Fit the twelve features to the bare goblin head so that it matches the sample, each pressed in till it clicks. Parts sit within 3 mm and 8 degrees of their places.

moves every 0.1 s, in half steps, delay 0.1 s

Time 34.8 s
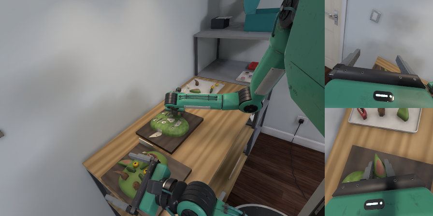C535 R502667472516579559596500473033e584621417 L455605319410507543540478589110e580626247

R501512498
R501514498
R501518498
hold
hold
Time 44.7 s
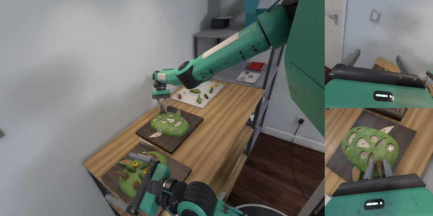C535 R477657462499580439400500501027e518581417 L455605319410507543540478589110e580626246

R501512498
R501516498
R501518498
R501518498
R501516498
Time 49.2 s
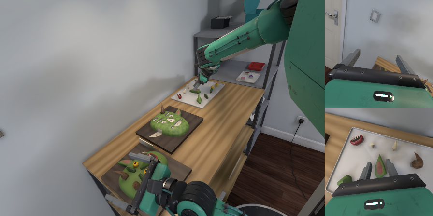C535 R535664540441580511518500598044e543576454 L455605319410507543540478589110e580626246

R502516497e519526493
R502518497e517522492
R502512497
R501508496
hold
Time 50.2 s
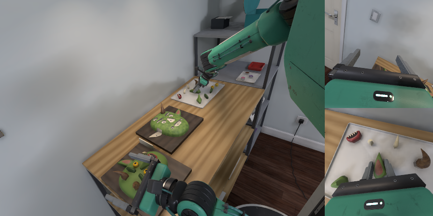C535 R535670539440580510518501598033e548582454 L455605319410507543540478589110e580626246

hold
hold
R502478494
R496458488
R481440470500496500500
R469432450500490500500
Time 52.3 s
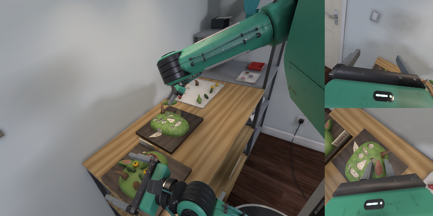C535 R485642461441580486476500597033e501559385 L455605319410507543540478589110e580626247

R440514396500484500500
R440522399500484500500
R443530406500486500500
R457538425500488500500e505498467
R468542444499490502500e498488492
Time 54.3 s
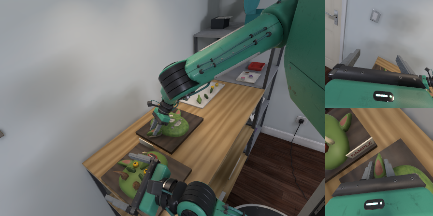C535 R461664424445579473457501590033e504562367 L455605318410507543540478589110e580626246

R504514501
R503512499
hold
R504502498
hold
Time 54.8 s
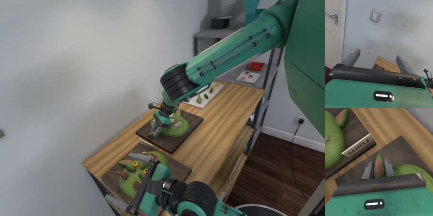C535 R462667425445579473457500590033e504564368 L455605318410507543540478589110e580626246

hold
R504508498
R504512498
R504516498
R504518498
hold
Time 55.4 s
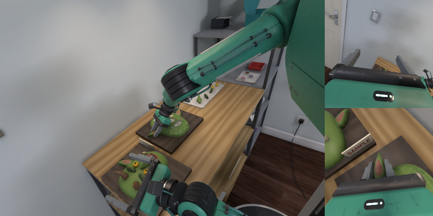C535 R462667425445579473457500590033e505565369 L455605318410507543540478589110e580626246

hold
R504510498
R504502498
R504498498
R504494498
hold
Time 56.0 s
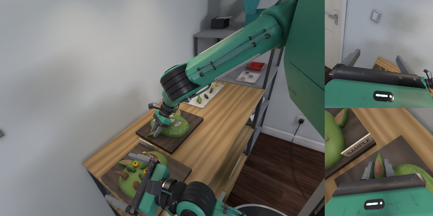C535 R462667425445579473457500590033e504565368 L455605319410507543540478589110e580626247

hold
R504494498500500500510
R504494498500500500507
hold
hold
R500488500
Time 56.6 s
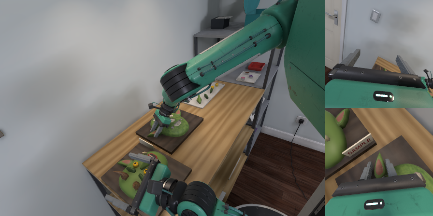C535 R462667425445579474457500590040e504564368 L455605318410507543540478589110e580626246

R502470504
R507450514500504500500e488468499
R515432532501508498500
R526426554501512498500
R537430578499518497500
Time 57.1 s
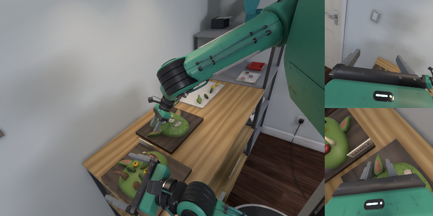C535 R463657428445580476460500591040e502558367 L455605318410507543540478589110e580626246

R545440598499522497500
R549454606501524498500
R551468607501526498484e492490569
R553474611499526497500e495492579
R553480611499526497500e501502580
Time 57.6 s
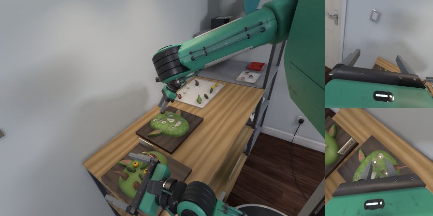C535 R476642454443581488480500598040e499552380 L455605319410507543540478589110e580626246

R555486612501526498500e505504581
R555492612501526498500
R555496612502528497500
R555502612501528496500
R555504612499528497500
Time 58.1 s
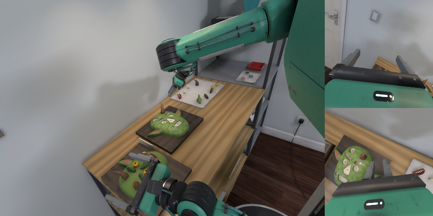C535 R490639486443582502505501600024e501553403 L455605319410507543540478589110e580626246

R556508613501526498500
R556510610502526497500
R555514607502526497500
R555516607501526498500
R556522610501528498500e555518586
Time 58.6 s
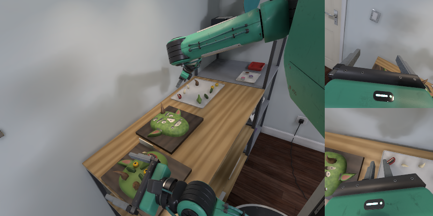C535 R505643517448584516530501595024e510558426 L455605319410507543540478589110e580626246

R555528607499528497500
R554534602499526497500
R552540598501524498500
R543544582501520498500
R533546561501516498500
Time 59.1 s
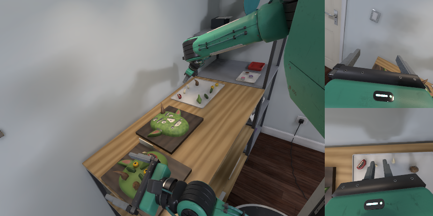C535 R520652547456586527552501585024e529565449 L455605319410507543540478589110e580626246

R524544540502512501500
R513536521502506501500
R504522505
R501508498
R501500496500502500500
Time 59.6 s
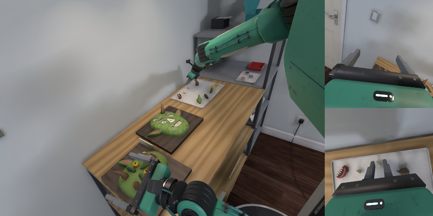C535 R525663558459586530559500580024e545573457 L455605319410507543540478589110e580626246

hold
hold
R501506496502498501500
R501514496502496501500
R501516496
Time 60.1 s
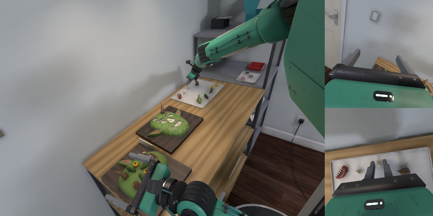C535 R525664557458586531560500580024e545574457 L455605319410507543540478589110e580626246

R502516497
R502512497
R502506497e517516500
R502502497e513514499
R502502497
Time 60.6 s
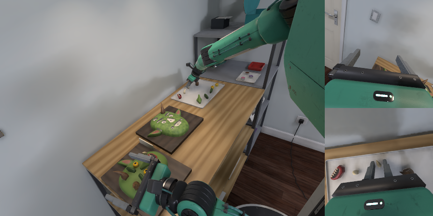C535 R525668557458585531559500581024e549578458 L455605319410507543540478589110e580626246

hold
hold
R502496497502500501476
hold
hold
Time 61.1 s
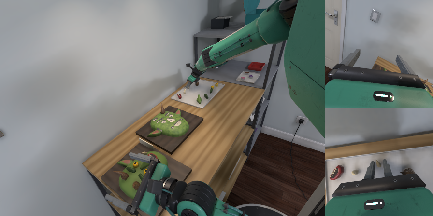C535 R525669557458585531559500581021e550578457 L455605319410507543540478589110e580626246

hold
hold
hold
Re506508502
R501494498e512522493
Re517532490
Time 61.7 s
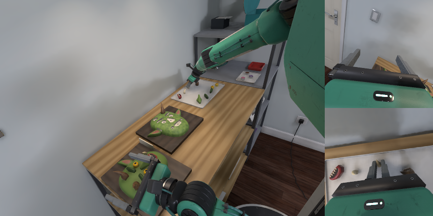C535 R525669557458585531559500581014e550579457 L455605319410507543540478589110e580626246

Re521534487
R501496498e526532491
Re529528493
Re531526494
R501496498e531524497
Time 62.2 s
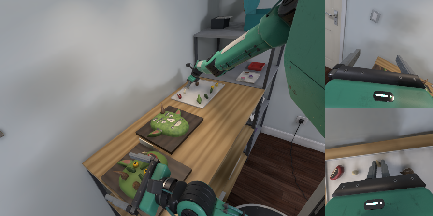C535 R525669557458586531559500581014e555587454 L455605319410507543540478589110e580626246

Re534522499
R501494498501500503500e536518500
Re537516503
Re537512506
Re539510507
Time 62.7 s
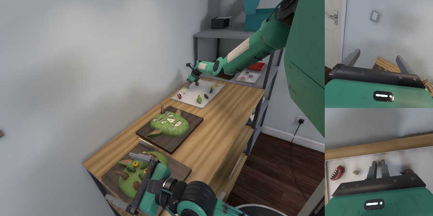C535 R525669557458586531559500581014e564594452 L455605319410507543540478589110e580626246

Re538506509
R501496498e537502510
R499494497e536498515
R501496496e536496515
R502496497501498503500e535492516
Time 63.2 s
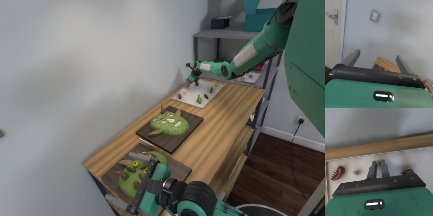C535 R525669557458586531559500581014e575596454 L455605319410507543540478589110e580626246

Re531490519
R499496497e530486520
Re527484521
Re525482520
Re523480520
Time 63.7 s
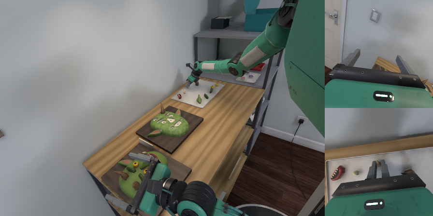C535 R525669557458585531559500581014e584593459 L455605319410507543540478589110e580626246

R501496496e520476521
R501494496e517476521
R503480492500494500500e525484517
R502460487500488500500
R498448474499472502500
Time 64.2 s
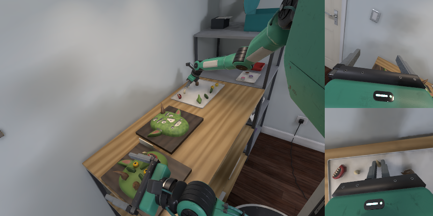C535 R525666557457585530556499583014e592588464 L455605319410507543540478589110e580626246

R494444462499454502500
R491448456500446500500
R490458454500444500500
R493468454500442500500
R493470454499442502500
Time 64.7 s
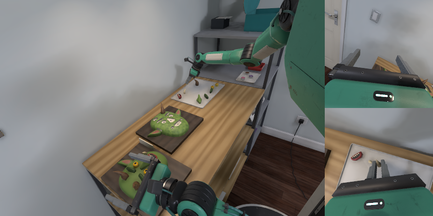C535 R522654546449585508515500599014e601586466 L455605319410507543540478589110e580626246

R494474452499444502500
R495476453502442501500
R495478453502442501500
R495478453500444500500
R496480452500442500500
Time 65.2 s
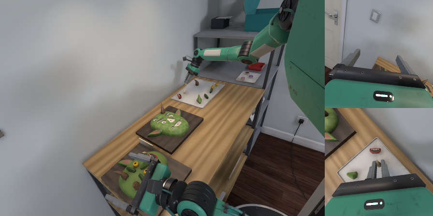C535 R520648534451585481461499592014e599583468 L455605319410507543540478589110e580626246

R498482453500444500500
R500484454500444500500
R500484454500442500500
R499484456500444500500e464480510
R499486456500444500500e467480509
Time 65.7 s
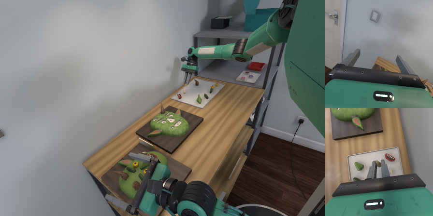C535 R520645522468585458419499559014e592579470 L455605319410507543540478589110e580626246

R502486458500444500500
R501486455500442500500
R502486458500444500500
R502490458500444500500
R502490458500444500500
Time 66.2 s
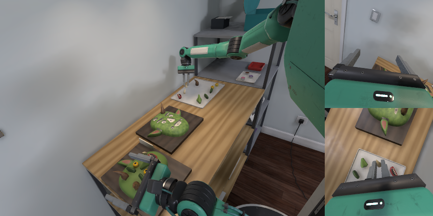C535 R520642511494585448400499509014e585576471 L455605319410507543540478589110e580626246

R501488460500444500500
R503490461500444500500
R501490462500444500500
R503492463500444500500
R502492465502444501500
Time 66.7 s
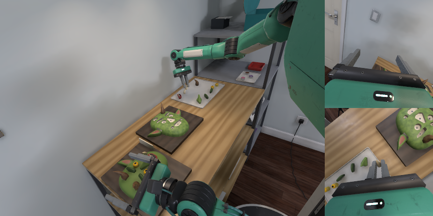C535 R519640501522586453410499456014e581576471 L455605319410507543540478589110e580626246

R500492464502444501500e494484508
R500492464500444500500e493478510
R499492466500444500500e492476512
R499494466500444500500e493484507
R498494467500444500500e493492503
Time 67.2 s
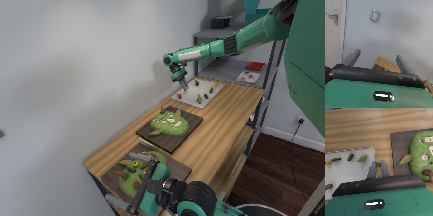C535 R519639492543586472446500416014e580572473 L455605319410507543540478589110e580626246

R496494466499444502500
R496494466499444502500
R497494469500446500500
R497496469500444500500
R495496468502444501500
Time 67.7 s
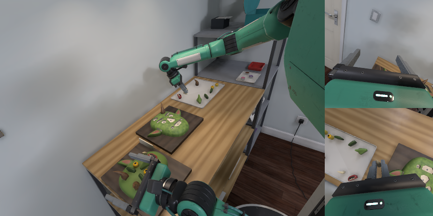C535 R518638484551586498497499400014e579571473 L455605319410507543540478589110e580626246

R492496468502444501500
R492498468500444500500
R492500466500444500500
R492498466500444500500
R489498466499444502500
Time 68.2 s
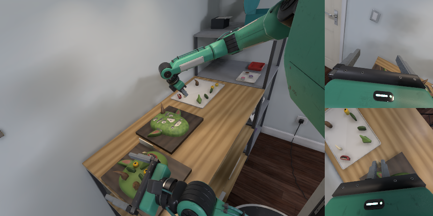C535 R515638475545586525549499413014e580570474 L455605319410507543540478589110e580626246

R489500466501446503500
R490502464502444501500
R489502466502444501500
R488502465500444500500
R489502463500444500500
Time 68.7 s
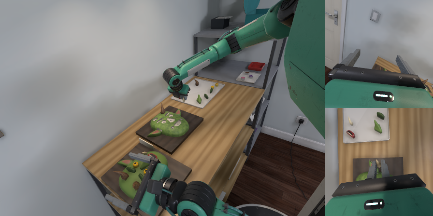C535 R512639467525585545587500451014e581569475 L455605319410507543540478589110e580626246

R487504462499444502500
R487506462499446502500
R488508461502444501500
R488508461502444501500
R486510459499444502500
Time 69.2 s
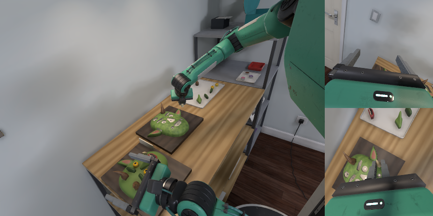C535 R508642457499585552600500503014e582568475 L455605319410507543540478589110e580626246

R486514459499444502500
R489522459502444501500
R489530459502446501500
R492532468499460502500
R496528481499478502500
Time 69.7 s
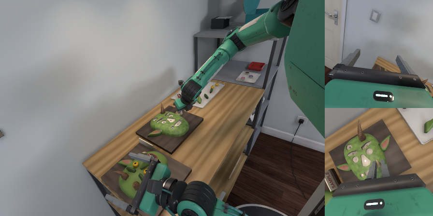C535 R504648446473585545586499552014e584567476 L455605319410507543540478589110e580626246

R500518490
R501504496500498500500
hold
hold
R502502504
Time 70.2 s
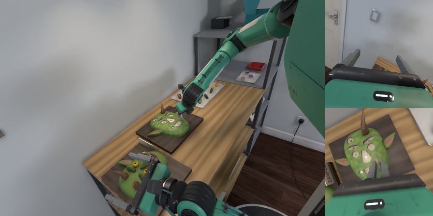C535 R503652445470585543582500557014e585568475 L455605319410507543540478589110e580626246

R504508508503502499500
R504514505
R503516499
R501514498
R502512497
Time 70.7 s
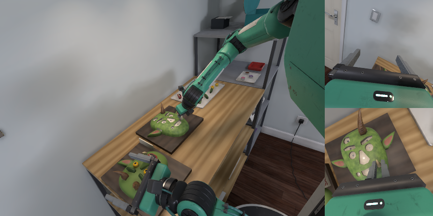C535 R503655446471585544583499556014e585570475 L455605319410507543540478589110e580626246

R502512497
R502514497
hold
R501502498
hold
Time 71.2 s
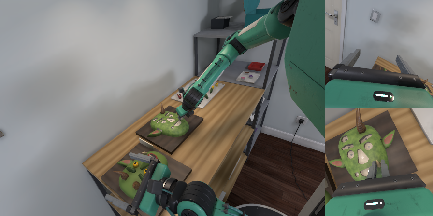C535 R504657446471585545583499556014e584571474 L455605319410507543540478589110e580626247

hold
R501508498
R501514498500500500500
R501516498
R501518498
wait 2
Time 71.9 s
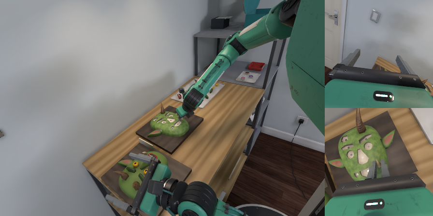C535 R504658446470584546583498556014e584572473 L455605318410507543540478589110e580626247

R501510498
R501502498
R501496498
R501492498
hold
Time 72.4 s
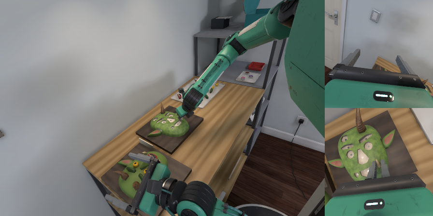C535 R503658446471585545583498556014e584572474 L455605319410507543540478589110e580626247

hold
R501492498502500501510
R501492498502500501507
hold
hold
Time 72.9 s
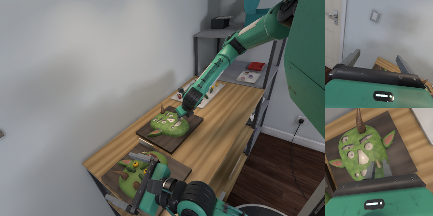C535 R503657446471585545582498557023e584571474 L455605319410507543540478589110e580626246

R504490498
R503470499
R509452511500504500500
R525442531500512500500
R543448558502520501500
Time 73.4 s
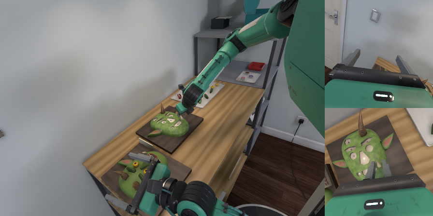C535 R504651447472585545583498556021e586568476 L455605319410507543540478589110e580626246

R561464585503528502500
R571480599503532502505
R573492603502534501500
R572502600502534501500
R572506600503534499500
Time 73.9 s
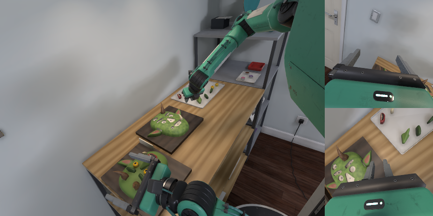C535 R520643470483583552595499532026e598550482 L455605319410507543540478589110e580626246

R572510597503534499500
R574514598504534501500
R573518595504534501500
R574520598503534499500
R573524595503532499500
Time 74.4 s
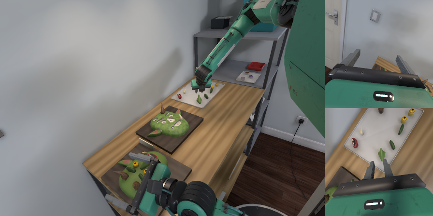C535 R540647498500582558600500500026e604538484 L455605319410507543540478589110e580626246

R571526594503532499500
R569528590504532498500
R566530588504530498500
R559532576503526499500
R549532562503522499500
